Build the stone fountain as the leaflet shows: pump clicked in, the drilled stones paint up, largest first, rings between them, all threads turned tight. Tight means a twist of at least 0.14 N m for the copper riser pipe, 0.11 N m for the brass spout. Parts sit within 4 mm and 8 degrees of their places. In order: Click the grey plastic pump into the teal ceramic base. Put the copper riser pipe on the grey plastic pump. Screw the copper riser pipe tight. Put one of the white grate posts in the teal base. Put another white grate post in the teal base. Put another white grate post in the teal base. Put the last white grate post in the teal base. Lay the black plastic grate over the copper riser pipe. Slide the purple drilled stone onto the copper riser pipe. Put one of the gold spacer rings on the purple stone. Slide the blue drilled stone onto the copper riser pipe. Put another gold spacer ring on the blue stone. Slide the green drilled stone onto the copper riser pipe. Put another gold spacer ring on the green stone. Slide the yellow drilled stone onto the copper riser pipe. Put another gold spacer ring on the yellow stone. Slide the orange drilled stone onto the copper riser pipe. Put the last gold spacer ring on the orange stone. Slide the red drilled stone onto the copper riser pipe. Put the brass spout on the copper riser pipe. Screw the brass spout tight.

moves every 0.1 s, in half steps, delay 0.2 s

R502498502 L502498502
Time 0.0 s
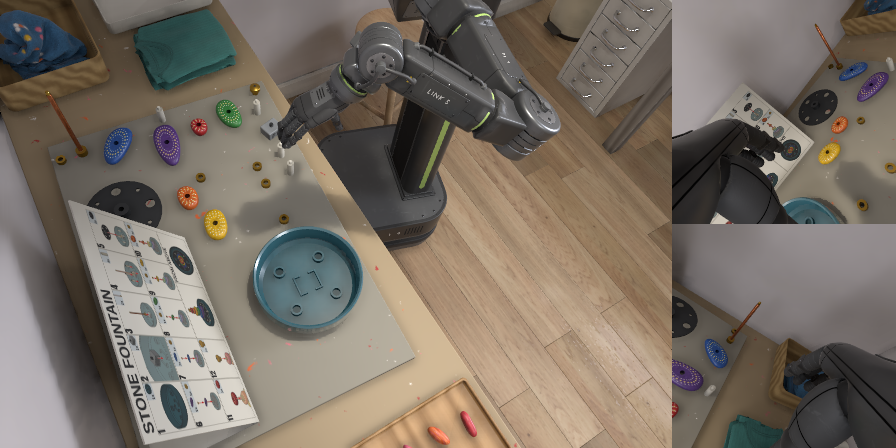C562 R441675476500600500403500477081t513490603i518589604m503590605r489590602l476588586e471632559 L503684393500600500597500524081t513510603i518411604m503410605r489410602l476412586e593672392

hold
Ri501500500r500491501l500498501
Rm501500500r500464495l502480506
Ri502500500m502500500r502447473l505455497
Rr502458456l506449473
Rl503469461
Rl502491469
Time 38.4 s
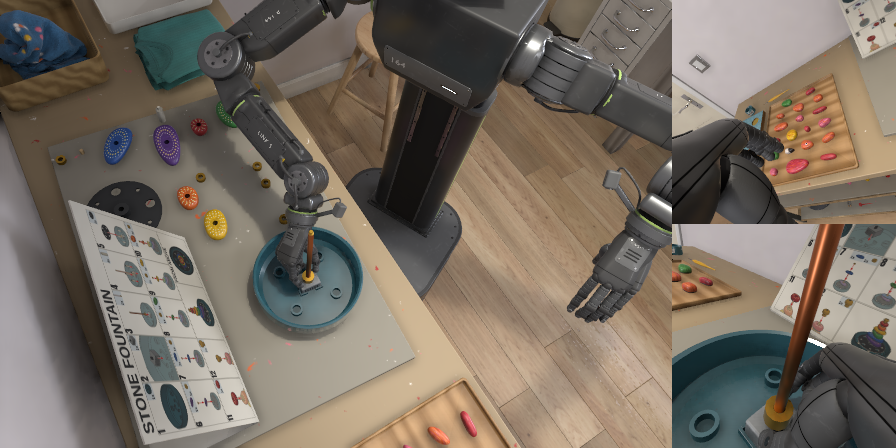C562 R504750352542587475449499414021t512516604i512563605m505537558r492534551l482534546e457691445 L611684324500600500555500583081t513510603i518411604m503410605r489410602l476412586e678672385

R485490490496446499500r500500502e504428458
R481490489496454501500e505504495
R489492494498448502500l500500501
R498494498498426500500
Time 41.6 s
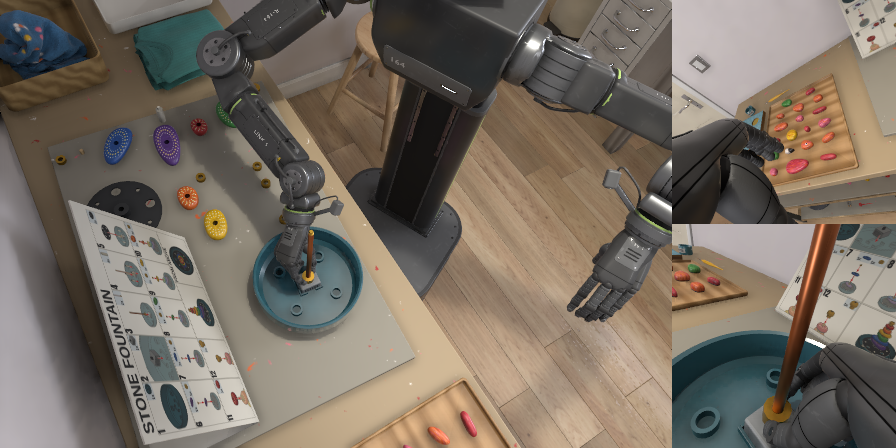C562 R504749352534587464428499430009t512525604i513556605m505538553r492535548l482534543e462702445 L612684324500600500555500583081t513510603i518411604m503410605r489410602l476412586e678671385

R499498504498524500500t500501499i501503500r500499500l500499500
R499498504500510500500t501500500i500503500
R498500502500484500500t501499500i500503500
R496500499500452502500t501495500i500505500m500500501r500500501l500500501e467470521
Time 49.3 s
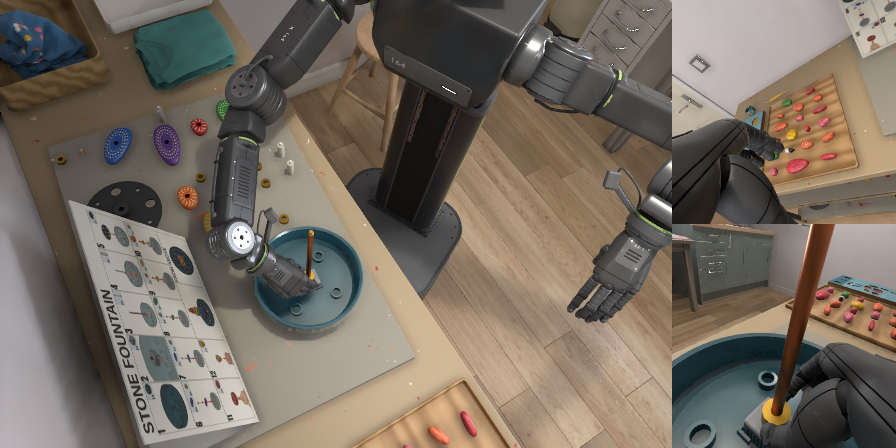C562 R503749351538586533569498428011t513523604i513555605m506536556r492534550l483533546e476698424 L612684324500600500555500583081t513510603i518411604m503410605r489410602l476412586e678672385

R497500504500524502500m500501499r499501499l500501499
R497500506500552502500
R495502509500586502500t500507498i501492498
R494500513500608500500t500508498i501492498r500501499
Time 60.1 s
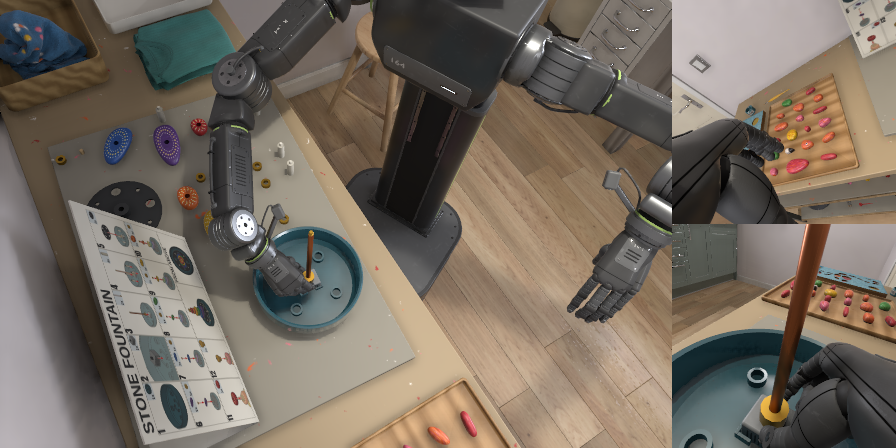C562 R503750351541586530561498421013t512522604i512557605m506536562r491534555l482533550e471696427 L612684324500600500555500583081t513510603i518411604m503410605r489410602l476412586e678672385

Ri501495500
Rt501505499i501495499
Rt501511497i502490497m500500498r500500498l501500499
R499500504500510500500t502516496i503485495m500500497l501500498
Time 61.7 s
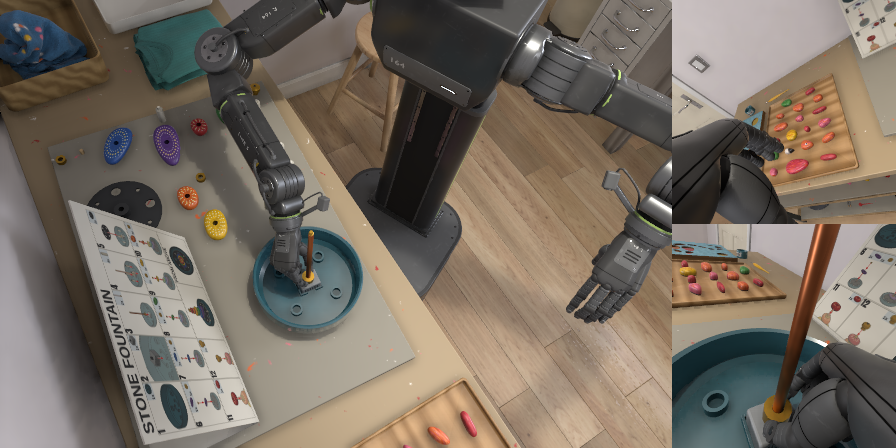C562 R504750353542587476450501413008t512526604i512557606m506537554r492534549l482533544e460702449 L611684324500600500555500583081t513510603i518411604m503410605r489410602l476412586e678672385

R501498504494586501500
R501498504496554501500t501511497i502485496m500501499r500501499l500501500
R499498504498528502500t501505499i501494499m500500499
R500498502500516500500t501500500i500501500m500500501r500499500l500499500
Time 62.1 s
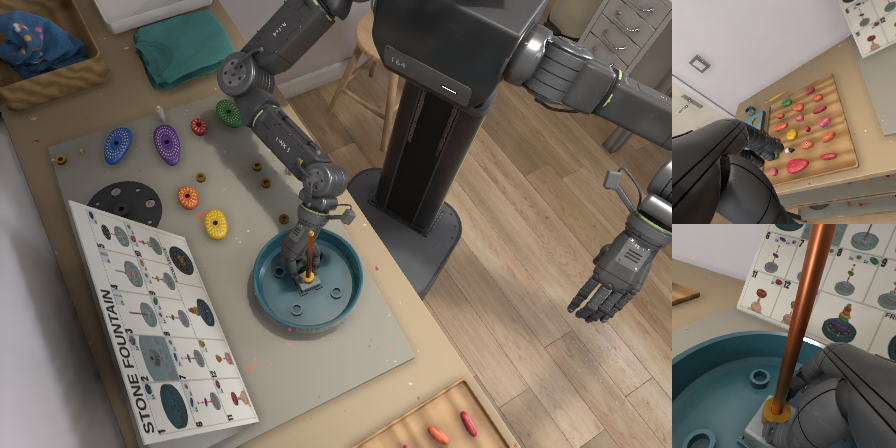C562 R504749352523586456413498451010t511525604i512555606m506538553r492535548l482534543e469712446 L612684324500600500555500583081t513510603i518411604m503410605r489410602l476412586e678672385

R500498502500510500500t501500500i500502500m500499501r500499501l500499500
Rt500499500i500502500
R498500502500484500500t500498500i500502500e483486506
R496500499500454500500t501497500i500504500
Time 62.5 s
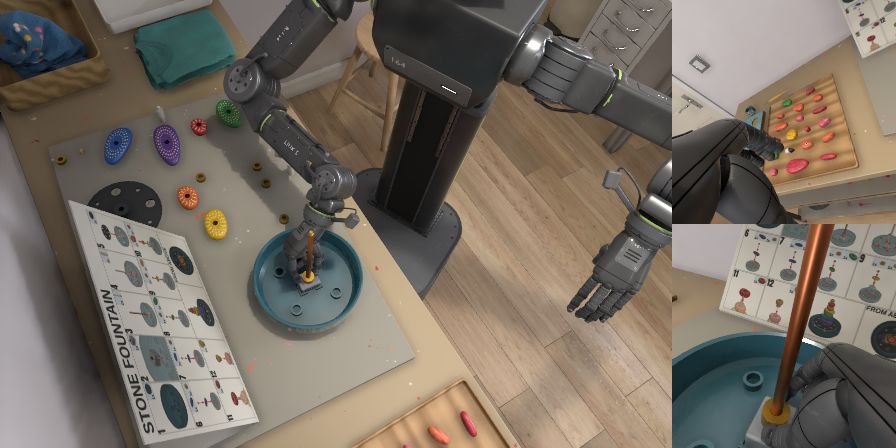C562 R504749352521586454410498456012t511523605i512557606m506537554r492534548l482534543e471714445 L611684324500600500555500583081t513510603i518411604m503410605r489410602l476412586e678671385

R492502499500414500500t501494500i500505500m500500504r500500502l501500503
R494502497502380500500m500500505r500501504e421410527
R492498499500372498500m499500505r500500504l500501504
R492494499498384498500t498496500m499500505r500500503l500499503
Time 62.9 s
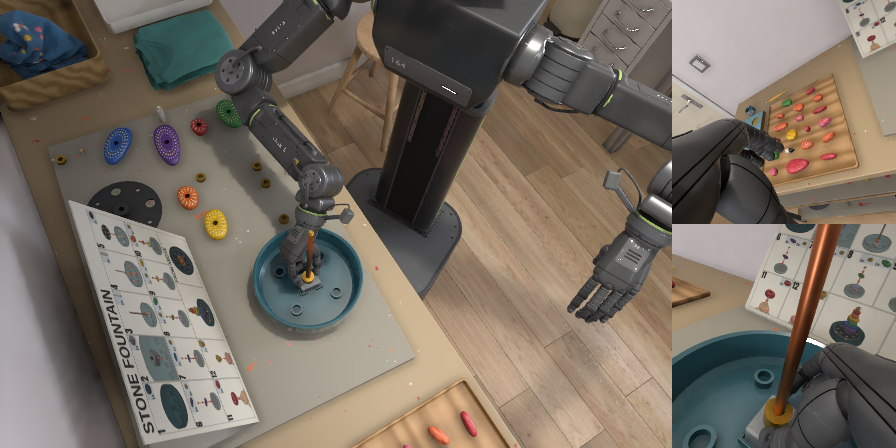C562 R504751352538588471441499420021t513518605i512566606m506537558r492534551l482533546e463707448 L611684324500600500555500583081t513510603i518411604m503410605r489410602l476412586e678672385

R492492497497402495500t499498500i501494499l500499503
R493492493496416497500t500507499i502495499r500500502e488420454
R490492488496424497500t500511498i501491498m500500499r499500500l500500499
R492492489496414497500t500499500i500499500m500500501r500500502l500500501
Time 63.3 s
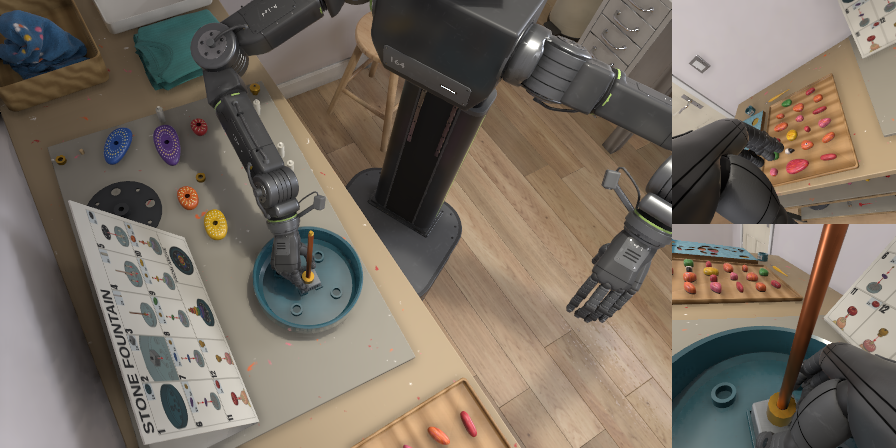C562 R504751353549587494487500401021t513517604i513564605m505537562r492534554l482533549e456690444 L611684324500600500555500583081t513510603i518411604m503410605r489410602l476412586e678672385

R497492490496398497500t500497501
R503492492497390495500t500501500i500498500m500500501r500500501
R509492495497394493500t501509498i501491499m500500498r500500498l500501499
R510492499497422493500t500501500i500501500m501500500r499500500l501500500
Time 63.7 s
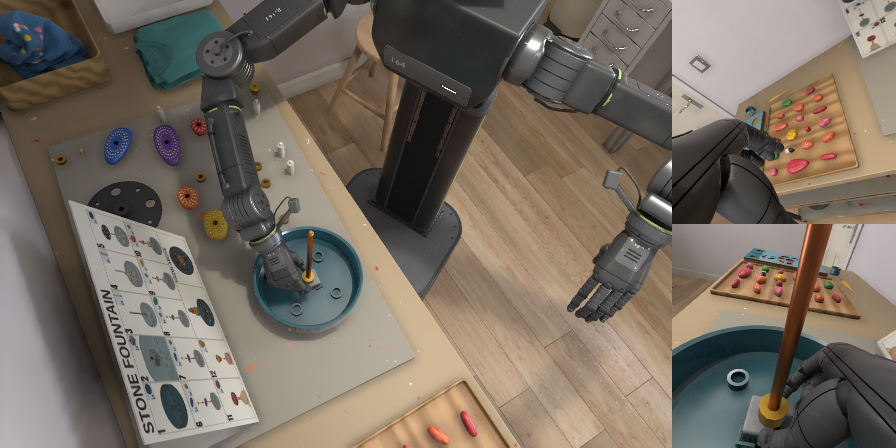C562 R502750351545587518536501407018t513519604i513562605m505536562r492534556l482533550e463693435 L611684324500600500555500583081t513510603i518411604m503410605r489410602l476412586e678672385

R508494503497454495500t499502501i499498501m500500501r500500501
Rt500497501i499498501l500500501
hold
Ri500494500
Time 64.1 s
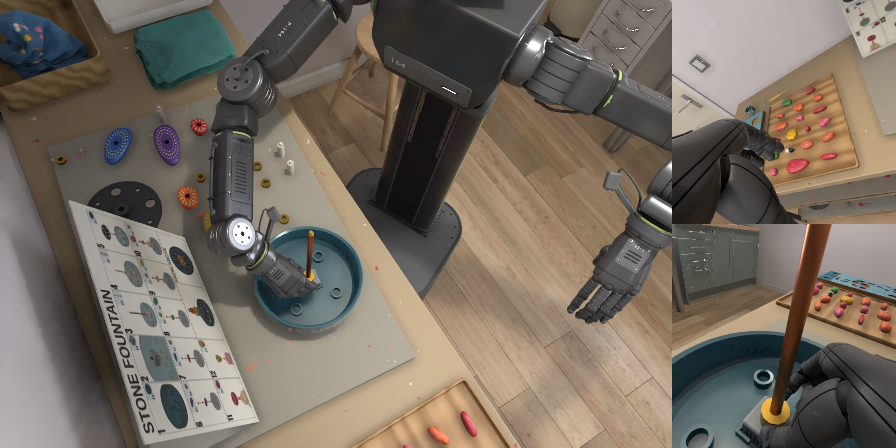C562 R504750351540586531565498424013t512521605i513558606m505536562r492534556l482533550e472695425 L612684324500600500555500583081t513510603i518411604m503410605r489410602l476412586e678672385

Rt500502500i500497500
Rt500508498i501493498m500500499r500500499l500500499
Rt501514497i502488496m500500497r500500497l501500498
Rt501516496i502485495
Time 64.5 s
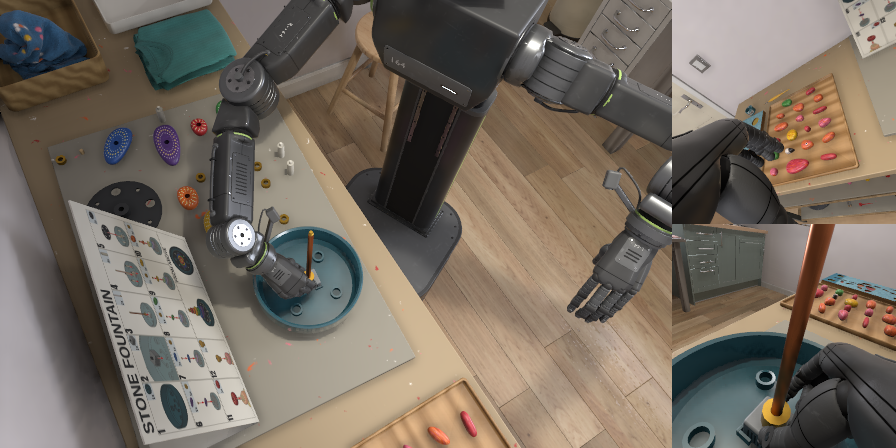C562 R504750351539586532566498425011t513522605i513555606m505536562r492534556l482533550e473695425 L612684324500600500555500583081t513510603i518411604m503410605r489410602l476412586e678672385

R497498504500518500500m500500497l501500498
R497498506500542500500m500500497r500500498l500500498
R495498507500572502500r500500498e430494577
R495500509500594502500m500500497r500500498l500500498e421478588
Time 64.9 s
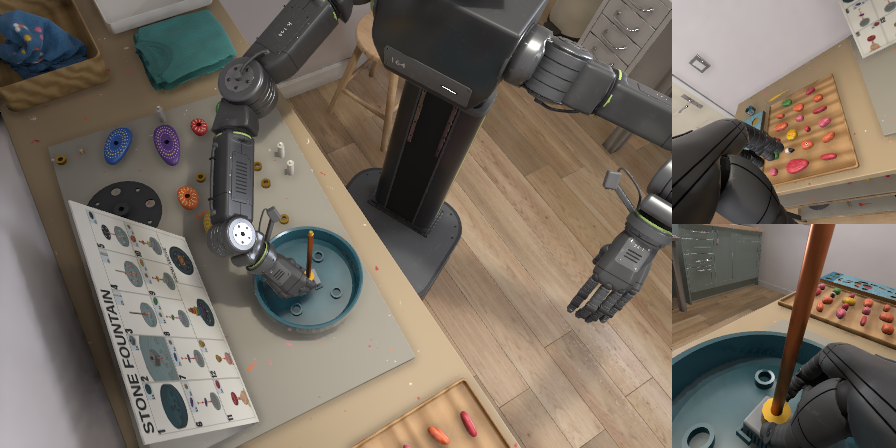C562 R503750351541587529560498420009t513523605i513554605m505537558r492534553l483533548e470695428 L612684324500600500555500583081t513510603i518411604m503410605r489410602l476412586e678672385

R494498511498600500500e426456576
R496498512496594497500m500500497r500500498l500501498e444446551
R500498512497582495500e461446531
R504498513497572493500
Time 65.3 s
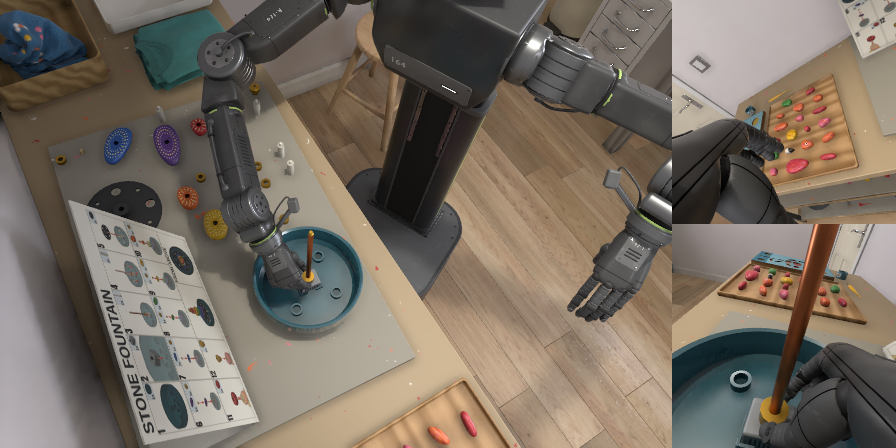C562 R503750351547588506513500401009t514523605i513554605m505537555r492534550l482533546e459689440 L612684325500600500555500583081t513510603i518411604m503410605r489410602l476412586e678672385

R508498511497574493500t499515495m500501499r500501498l500501498
R508498511497586495500
R505498509496604499500e533608537
R503496507496616501500t502511497m500501499r499501499e551606513
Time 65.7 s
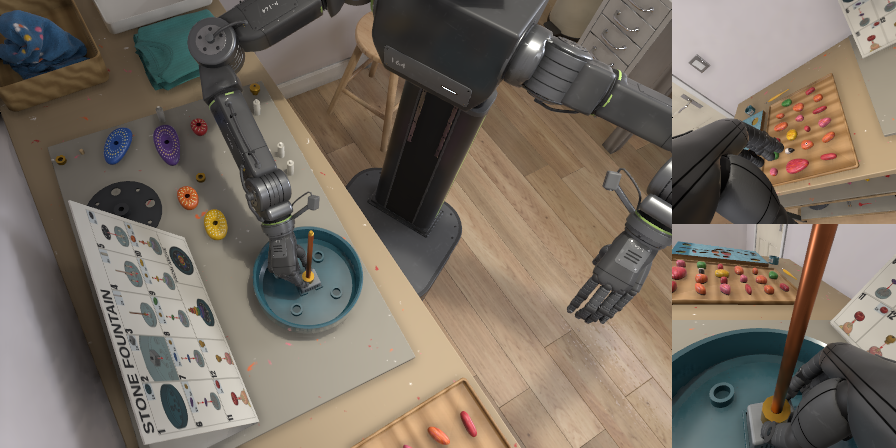C562 R504750352548587487472500404008t512526604i512556605m505537553r492535548l482535543e456691446 L611684324500600500555500583081t513510603i518411604m503410605r489410602l476412586e678672385

R503496507494614501500
R503496505494602501500
R501496504496574499500
R501496504496546499500t502511497i502486496r500501499
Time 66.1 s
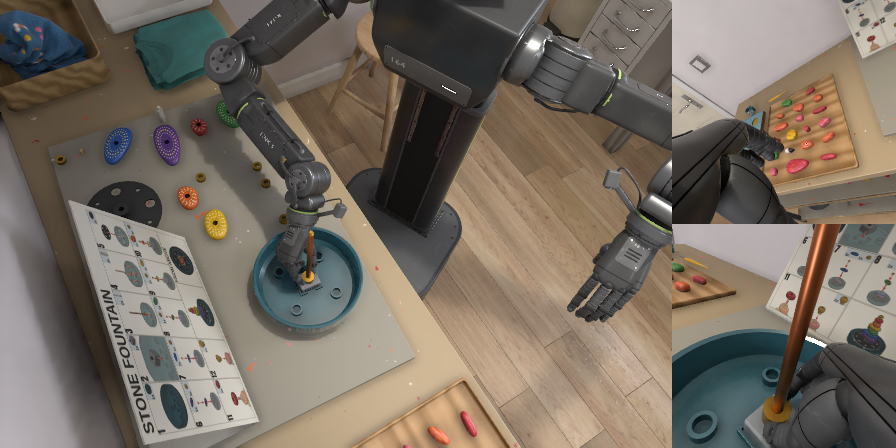C562 R504750352529587460420499440010t511525604i512555605m505538552r491535547l482535543e464707447 L612684324500600500555500583081t513510603i518411604m503410605r489410602l476412586e678672385

R500496502498526500500t501505499i501494499
R500498502t500501500i500501500r500499500
R500498502500510502500t501500500i500502500r500499500
Rt501499500i500502500e503498490
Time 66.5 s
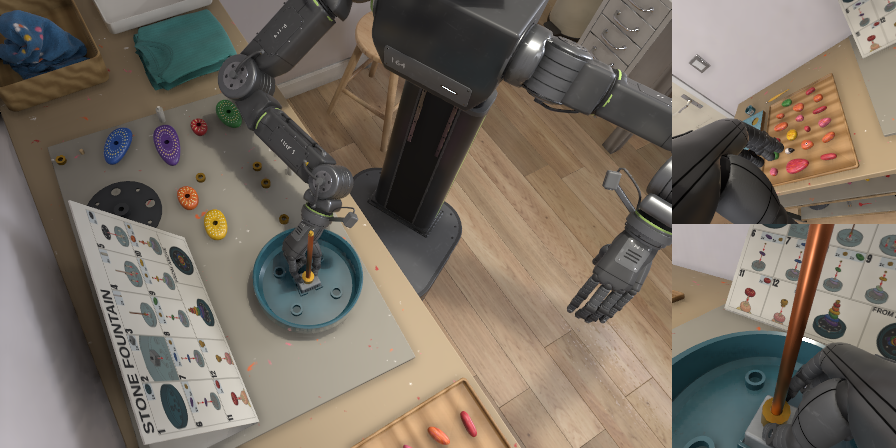C562 R504750352522586455412499453012t511523604i512556606m505538552r491535547l482535543e469711444 L611684324500600500555500583081t513510603i518411604m503410605r489410602l476412586e678672385

R498498502500486500500t501499500i500503500
R496500499500456500500t501497500i500504500
R494500497500416500500t501494500i500505500m500499504r500500503l500499503e441444534
R494502499502384500500m500499505r500499503
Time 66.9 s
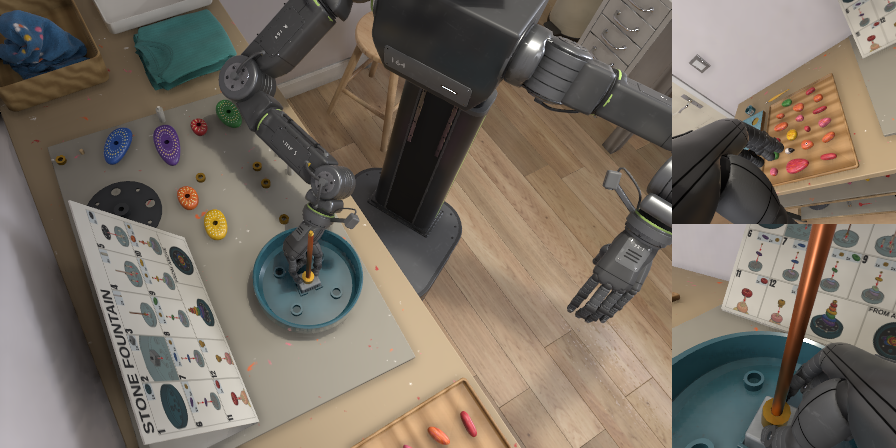C562 R504750352525587457415498448015t511521604i512559606m505538552r491535547l482535543e467709445 L612684324500600500555500583081t513510603i518411604m503410605r489410602l476412586e678672385

R492498499500378498500m500500505r500499506l501499505
R492496499499390496500t499496500m500500505l500500503e450388485
R494496497497406495500m500500504l500500502
R493496493497422495500m500499504r500500502l500500501e488394446
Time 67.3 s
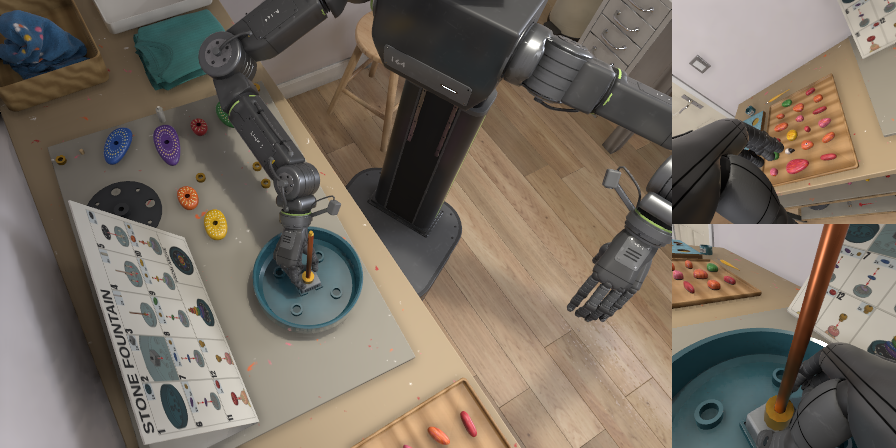C562 R504750353545587481461500408022t513516604i512563605m505537558r491534553l482534548e458696447 L611683325500600500555500583081t513510603i518411604m503410605r489410602l476412586e678671385

R489496490496434499500t500501500m500500502r500500502e502444458
R488494488496432499500t500501500i500499500m500500501l500500501e520514471
R493492491498418500500i500498499l501499502e538556471
R501492496499408496500t500504500i500494500l501499501e553558453
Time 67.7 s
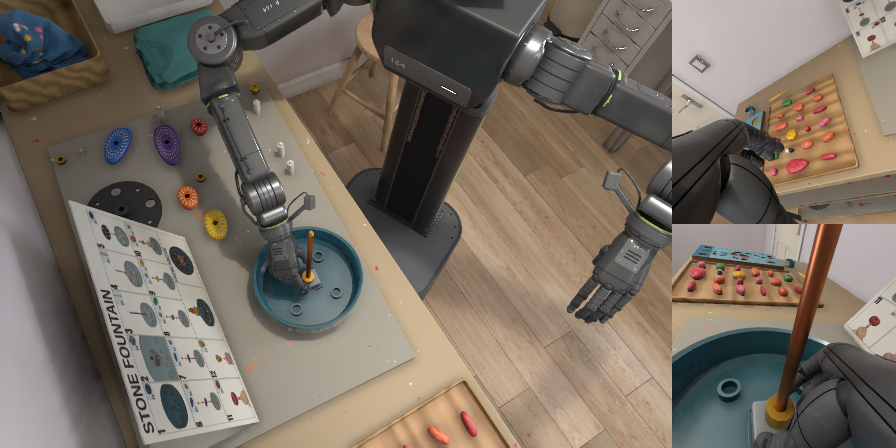C562 R503751351549587500501500400021t513516604i513563606m505537562r491534555l482534549e457685440 L612684324500600500555500583081t513510603i518411604m503410605r489410602l476412586e678672385

R507492497497404493500t500504500i500495500
R508494499497424493500t500504500i500496500
R508494501497454495500t500504500i500495500
Ri500495500
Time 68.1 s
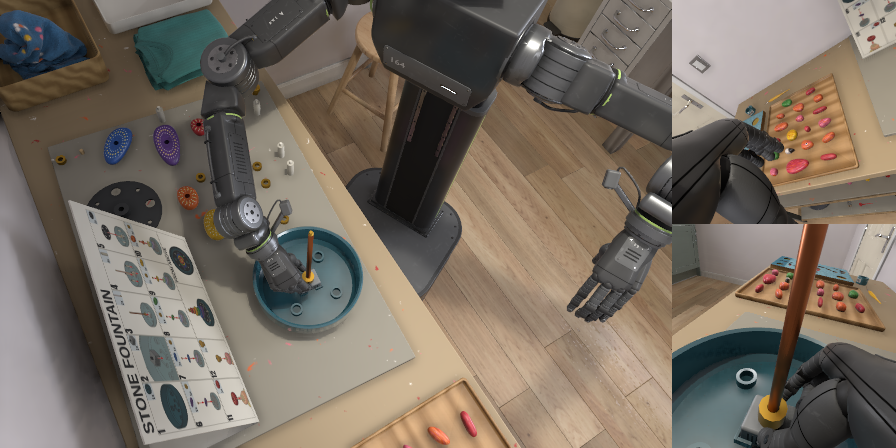C562 R503750351545586523547499412015t513520604i513558605m505537562r491534555l482533550e466693432 L611684324500600500555500583081t513510603i518411604m503410605r489410602l476412586e678672385

Rt499504500i500495500
Rt500501500i500498500
Rt501506499i502492498r500500499
R500500502t501511497i502486495m500500497r500500497l500500498
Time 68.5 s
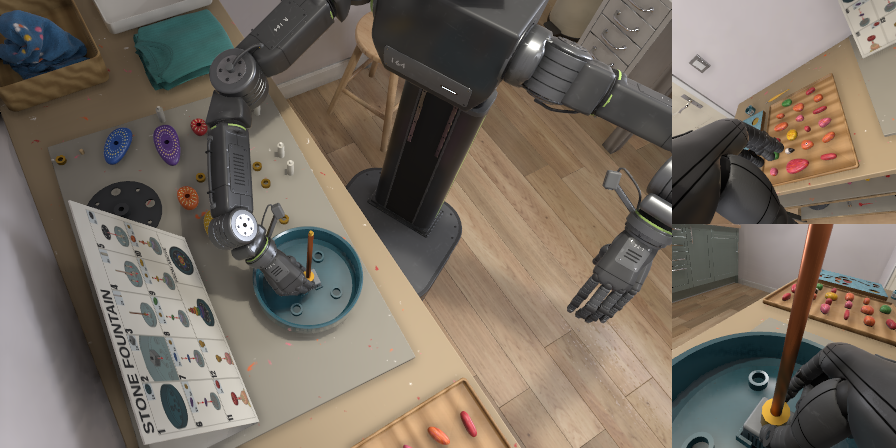C562 R503749351543586526555498417012t512522605i512556606m505537562r492534555l482533550e468693429 L611684324500600500555500583081t513510603i518411604m503410605r489410602l476412586e678672385

R497500504500516502500t502514496i503483494
R497500506500538502500t501513496i502485495l501500498
R495500509500564502500t501515496i502485495m500500497r500500498l501501498
R497500510500586500500r500500498e441460562
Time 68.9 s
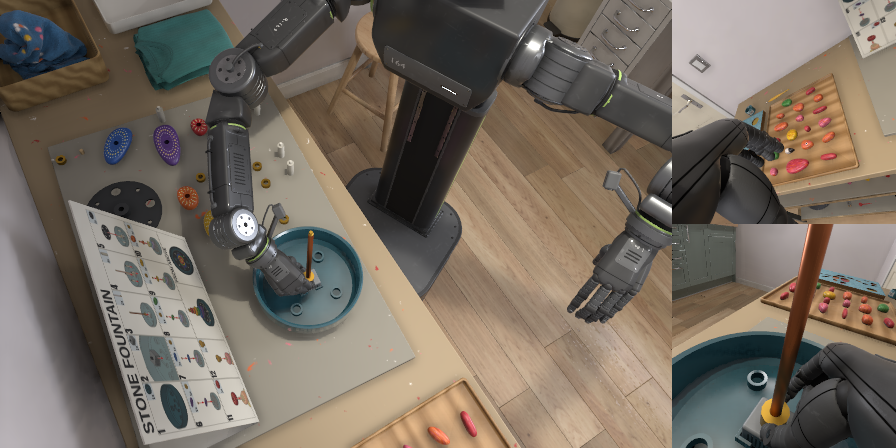C562 R503750351545587522545499411010t513523604i513553605m505537559r492534553l483533548e466693432 L612684324500600500555500583081t513510603i518411604m503410605r489410602l476412586e678672385

R497498510498588500500m500500497r500500498l500500498
R499498510496578497500
R502498512497564495500m500500498r500500498l500500498e476444511
R504498513497554495500
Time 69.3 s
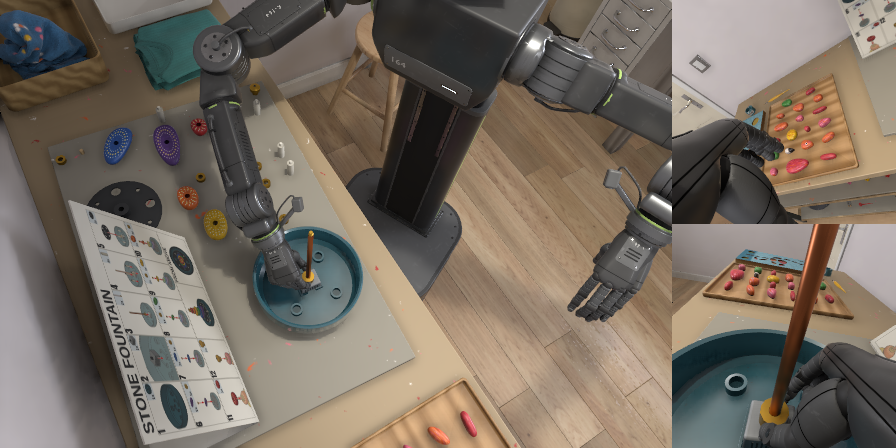C562 R503750351548588500501499400010t514522605i513553605m506537556r492533550l482533545e457685439 L612684324500600500555500583081t513510603i518411604m503410605r489410602l476412586e678672385

R506500513499562496500m500500498r500501498l500501498
R506500513498582498500
R503500510498602500500e530620543
R501498508496618501500t503510497m500501499r500501499l500501499e548614515
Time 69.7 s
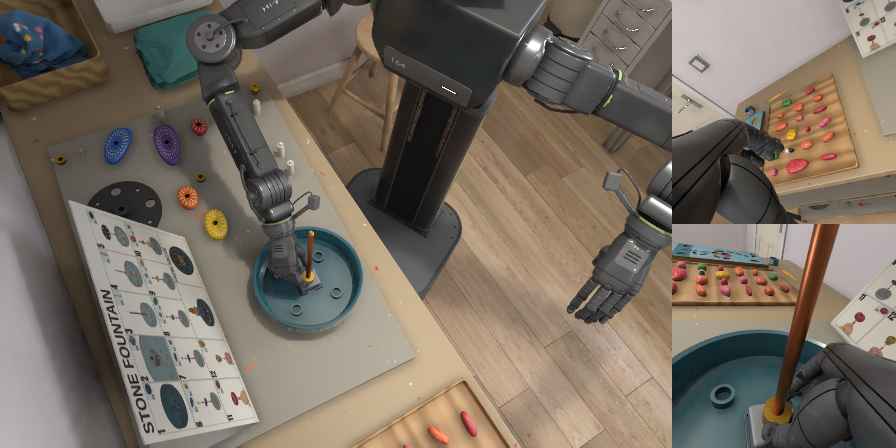C562 R504750352548587487473500404008t511526604i512556606m506537554r492534548l482534543e456689444 L611684324500600500555500583081t513510603i518411604m503410605r489410602l476412586e678671385

R501498506494618501500e560596488
R503498507494606501500
R503498505496580499500
R501498504498550500500t503512497r499501499
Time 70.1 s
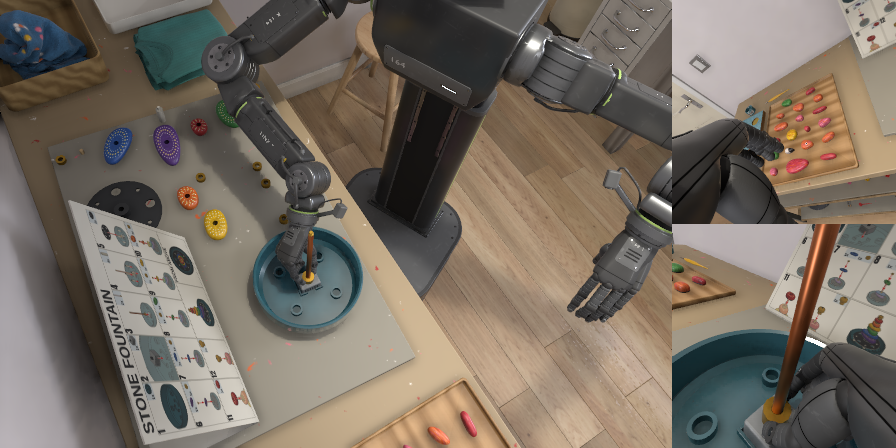C562 R504750352531587461423499436010t512524604i512555605m506538553r492535547l482535543e463704445 L612684324500600500555500583081t513510603i518411604m503410605r489410602l476412586e678672385

R501498504498528500500t501506499i501491498r500501500
R499498504500514502500t500501500i500501500r500499500
R499498504500510502500t500500499i500502500r500499500
R500498502500508500500t500499500i500502500
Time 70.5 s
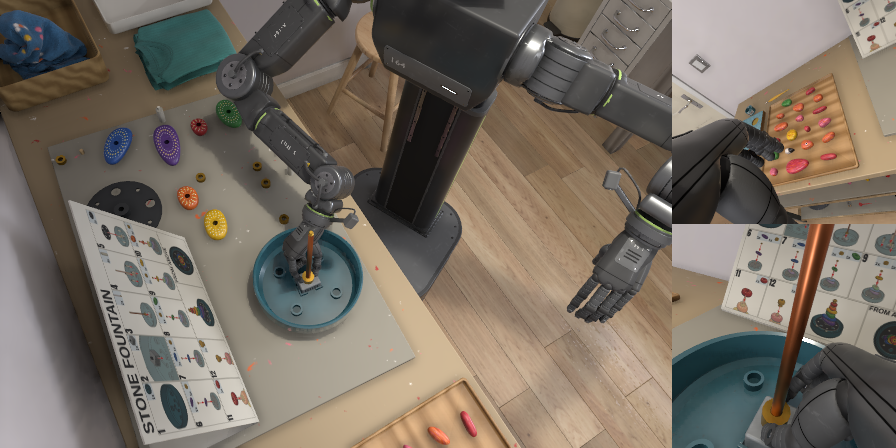C562 R504750352521586454411498455011t512523604i512555606m506538553r492535547l482535543e468709443 L611684324500600500555500583081t513510603i518411604m503410605r489410602l476412586e678672385

R498498502500490500500t500498500i500502500
R496500499500460500500t500498500i500502500e469476520
R494500499500422500500t501494500i500506500m500499503r500500503l500499503
R494502497502386500500m500500505r500499503e431420533
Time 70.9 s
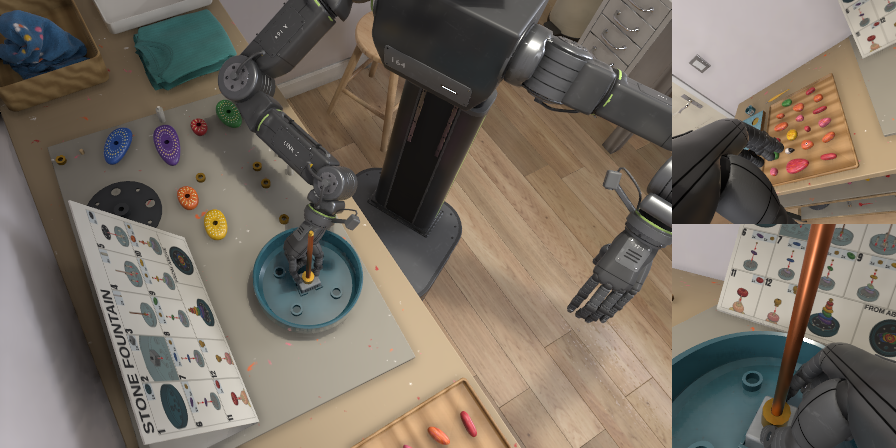C562 R504750352523587455413498451015t512521604i512558606m506538553r492535547l482535543e467708443 L612684324500600500555500583081t513510603i518411604m503410605r489410602l476412586e678672385

R494500499500374498500m500500505r500499506l501498505
R494496499498384498500m500500505l500500503
R498494500497400495500i501496499m500499504l500500503e468366453
R497494495497420495500t499503500i501495499m500499504r500500503l500500503e490362432
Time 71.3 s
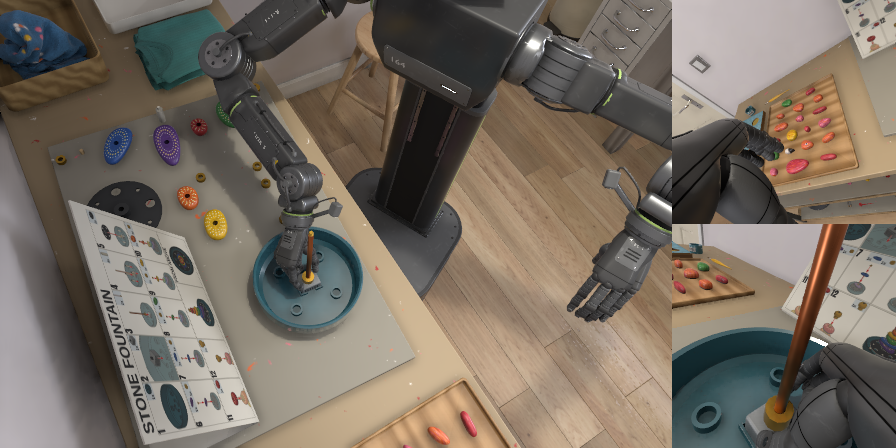C562 R504751352544587479458500409025t513516604i511568606m506537559r492534553l482533547e458695446 L611684324500600500555500583081t513510603i518411604m503410605r489410602l476412586e678671385

R487492492496438499500t500509499i501492499m500499501r500500501l501499501
R479490489496444501500t500514497i501488498m500500497r500500498l501500498
R485492490498438502500t500514497i501488498m500500497
R495494493498424498500t500509498i501495499m500500497
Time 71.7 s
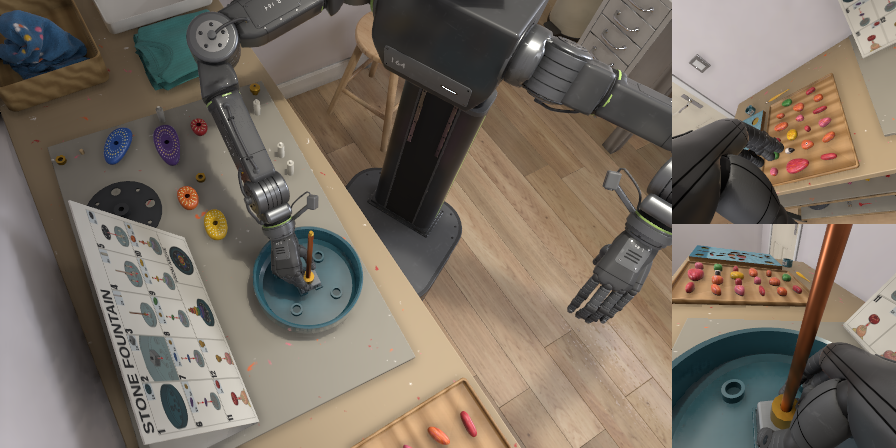C562 R503750352549587500501499400013t513521604i513557604m506536560r492534553l482533548e456679438 L612684324500600500555500583081t513510603i518411604m503410605r489410602l476412586e678672385

R501496494499412496500t499506499i500499500m500500497r500500498l500500498
R503494496497420493500t499507499i500498500
R506494501497446495500t500508498i500495499r500501498
R506496503499472496500t501510498i501493499m500501498l500501499
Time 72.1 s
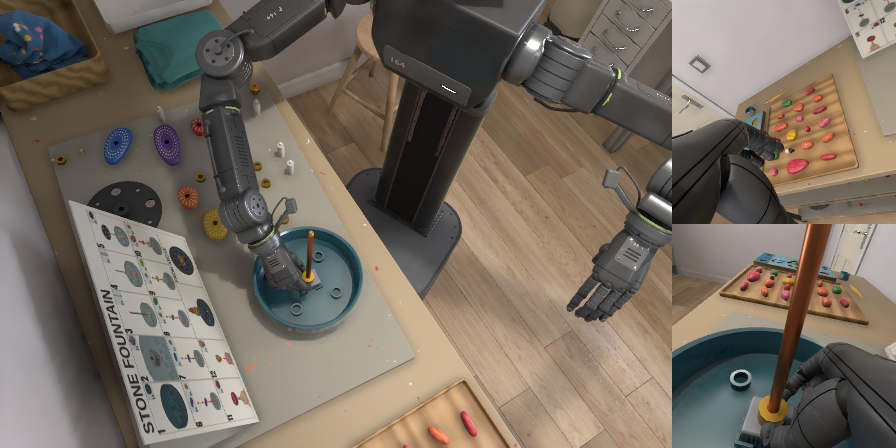C562 R503750351545587520542499409010t513524604i513556604m506537556r492533551l482533546e463691434 L611684324500600500555500583081t513510603i518411604m503410605r489410602l476412586e678672385

Rt501512497i501491498r500501498l500501499
Rt502513497i502490498m500501498l500501498
R503498505t502514496i502489497r500501498
Rt503514496i502488496m500500499
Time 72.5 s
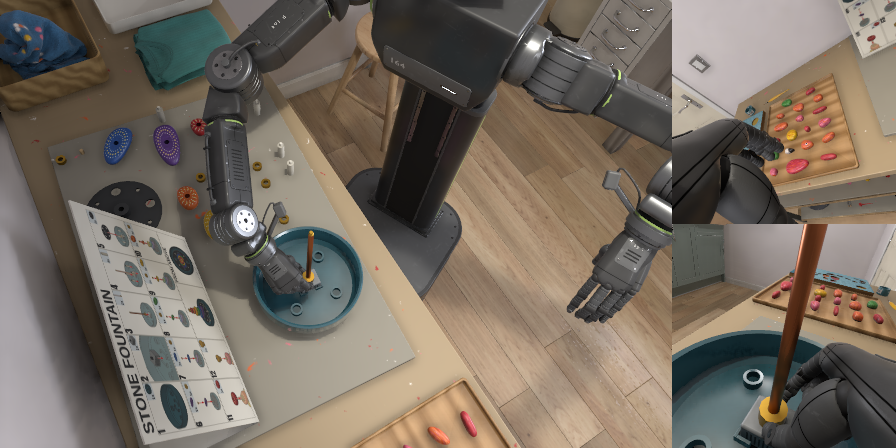C562 R503750351545586523549498413009t512525604i513556604m506538555r492535549l482534545e466692431 L611684324500600500555500583081t513510603i518411604m503410605r489410602l476412586e678672385

R503498505500508502500m500500499
R505498507500526502500r500501499e477488523
R505498509500548502500
R503498510500570500500
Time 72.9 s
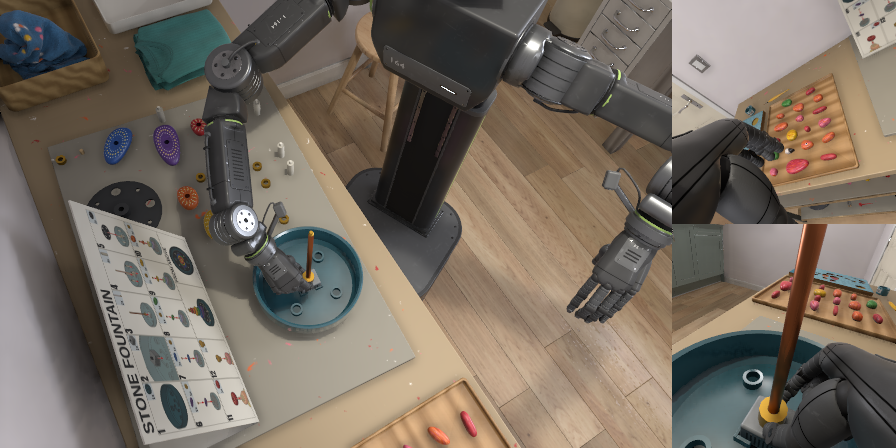C562 R503750351545587521545498411009t511525604i513555604m506538553r492535548l482535544e464692433 L611684324500600500555500583081t513510603i518411604m503410605r489410602l476412586e678672385

R505498511500574498500
R505498511498564498500e470428512
R507496509499546496500t505515496i502490497l500501499e485430494
R507496507499528496500e493444489
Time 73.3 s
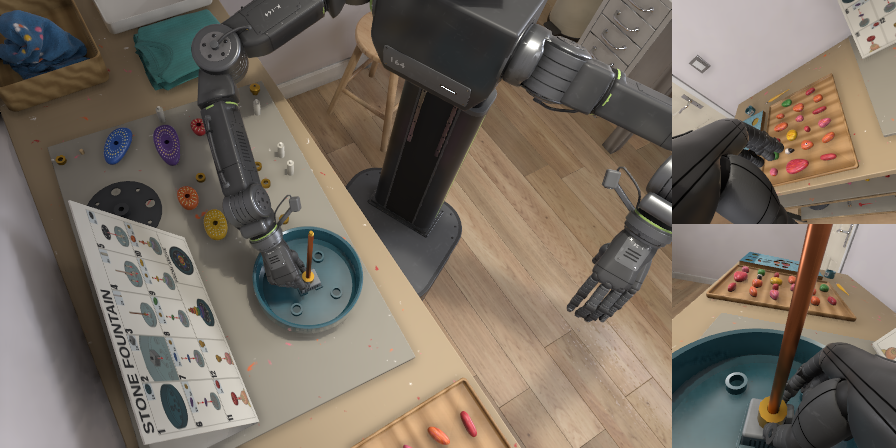C562 R503750351549587504510499401009t511525604i513554604m506538553r492536547l482535543e457684438 L611684325500600500555500583081t513510603i518411604m503410605r489410602l476412586e678672385

Rt503508498i501494499e500464488
R508496503500508498500t500501500i499499500l500499501
R506498503500506500500t500499500i499500500e503482490
R506498503500506500500t501498500i500501499e503488492
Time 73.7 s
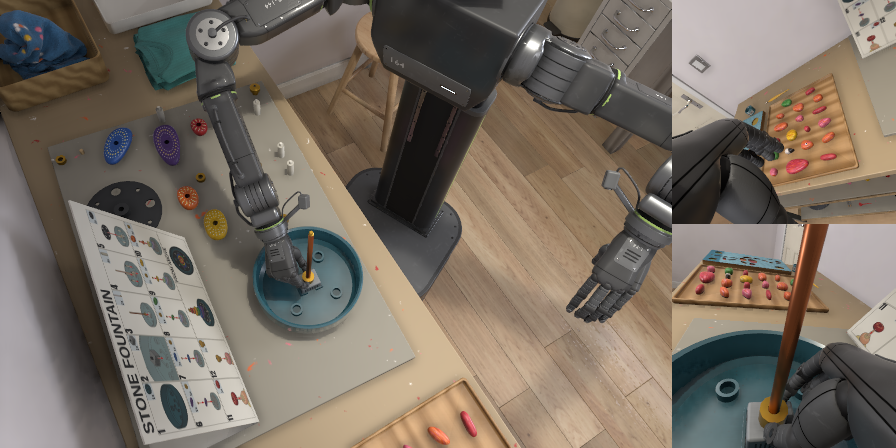C562 R503750352550586497498498400010t510525604i513556605m506538553r492536547l482535543e457676437 L611684324500600500555500583081t513510603i518411604m503410605r489410602l476412586e678672385

Rt502498500i501501500
R502500502500494500500t502498500i501502500
R502500500500478500500t501497500i500503500e503546508
R500500500500456500500t501497500i500502500
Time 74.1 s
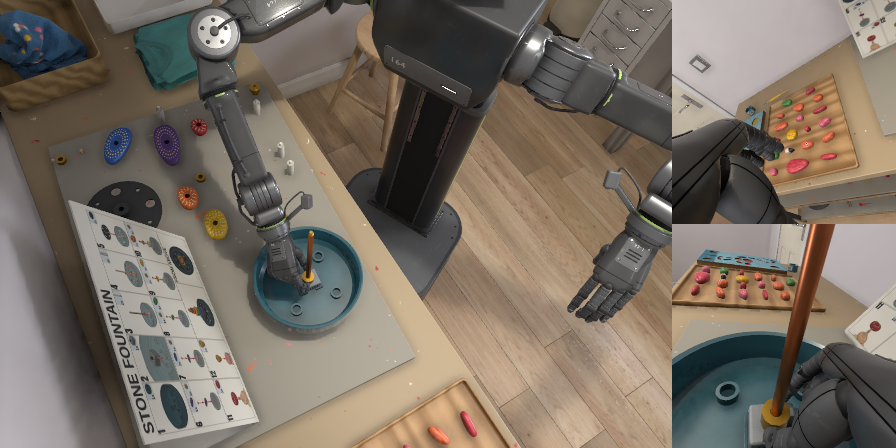C562 R503750352550587496496498400014t510521604i513558605m506538553r492536547l481534544e457675436 L612684324500600500555500583081t513510603i518411604m503410605r489410602l476412586e679671385

R500500498500432500500t501498500i500499500
R500498498500408500500t501498500i500500501m500499503r500500501l501499502
R505496497498396498500t502505501i500498501m500499509r500498508l501498507
R506496499499400496500t501504501i499497501
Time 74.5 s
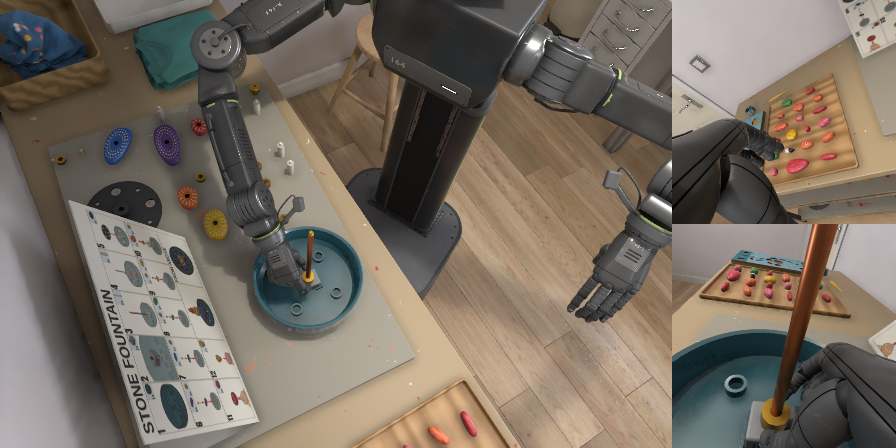C562 R503750351547587513526500404017t511518604i513559605m506537554r492536548l482534544e460687436 L611684324500600500555500583081t513510603i518411604m503410605r489410602l476412586e678672385

R508496501499420496500t501505500i500496500
R506496503499450496500t500501500i500494500
Ri500494500
Rt500505499i500496499l500500499
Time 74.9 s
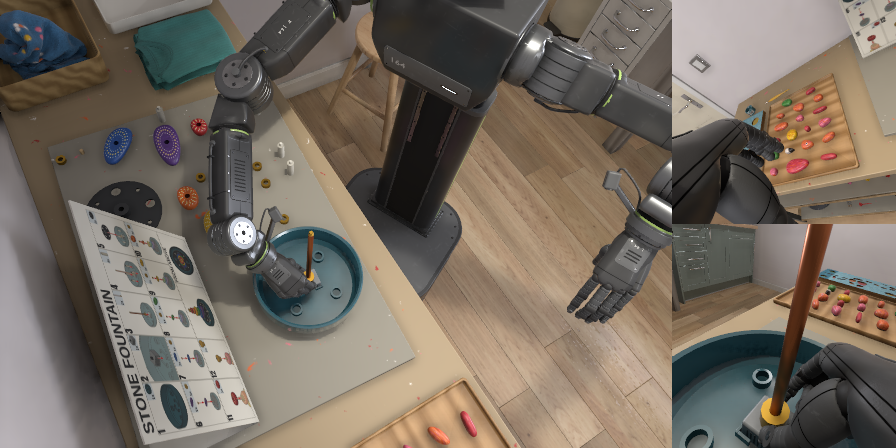C562 R504750351539586533567498426013t512521605i513556606m506537562r492534555l482532550e473692424 L612684324500600500555500583081t513510603i518411604m503410605r489410602l476412586e678672385

R499498504500496502500t501512497i501491497m500500499r500500499l500500498
Rt501516495i502487495m500500497r500500497
Rt501510498i502491498l501500498
R497498504500510502500t500507498i501493498m500500497r500500498l501501498e486494510
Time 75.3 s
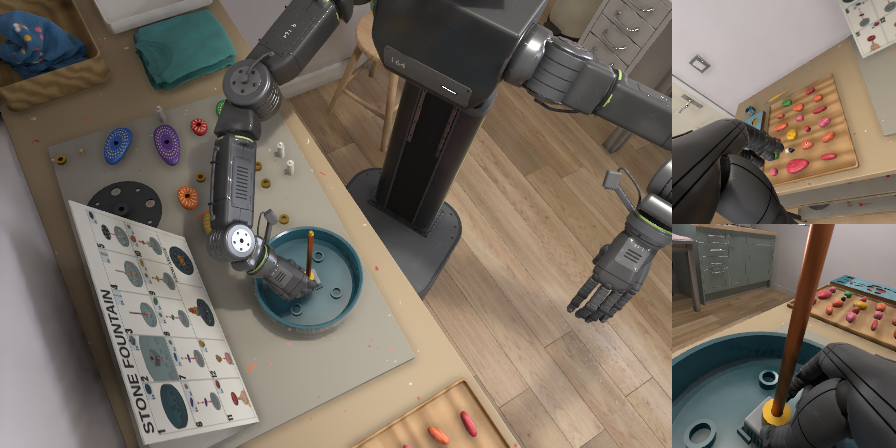C562 R504750351537586534570498429011t513522604i512555605m506537560r492534553l482532549e475692422 L611684324500600500555500583081t513510603i518411604m503410605r489410602l476412586e678672385

R495498503500532502500m500500497r500500498
R495498507500558500500r500500498l500500498
R493498509500586500500t501509498m500500497r500500498l500500498e415480589
R494496511498600500500t501510498i501491498r500500498e415460585
